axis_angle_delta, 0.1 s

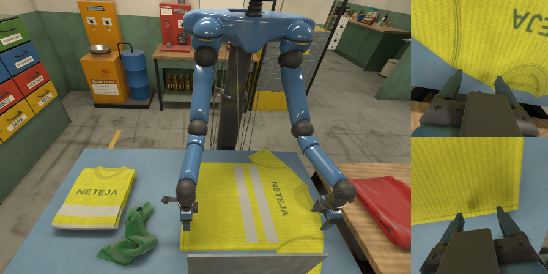R 643 -300 856, 0 0 -100, 100 0 0, 76. L 654 309 855, 0 0 -100, -100 0 0, 76. Base. Camera 1060 -274 1690, -76 6 -65, 4 100 5

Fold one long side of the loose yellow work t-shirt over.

right position: 0.0 0.0 -1.6; rotation: -0.13 -0.99 -0.07 0.1
left position: 0.0 0.0 -1.7; rotation: 0.03 -0.99 0.11 0.1
base: 0.0 0.0 0.0
